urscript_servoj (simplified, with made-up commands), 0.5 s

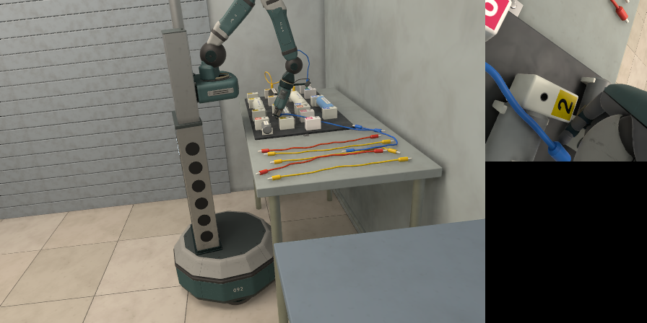R joints 19 34 131 39 103, 324 -59 872, -1 62 -78, -65 -60 -47, 14, tips 15 26 124, 15 68 125, 6 43 74. Torso joints 686. Base. Camera -169 -1700 1371, 16 91 -39, 97 -22 -10
servoj([0.3276, 0.6021, 2.2878, 0.6882, 1.8025])
rq_move(218)
set_thumb([0.015, 0.026, 0.124])
set_index([0.015, 0.068, 0.125])
set_middle([0.006, 0.043, 0.074])
set_torso([0.686])
set_base([0.000, 0.000, 0.0000])

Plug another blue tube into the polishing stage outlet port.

servoj([0.3291, 0.6060, 2.2813, 0.6951, 1.7968])
rq_move(252)
set_thumb([0.016, 0.036, 0.122])
set_index([0.017, 0.058, 0.123])
set_middle([0.006, 0.043, 0.071])
set_base([0.000, 0.000, 0.0001])
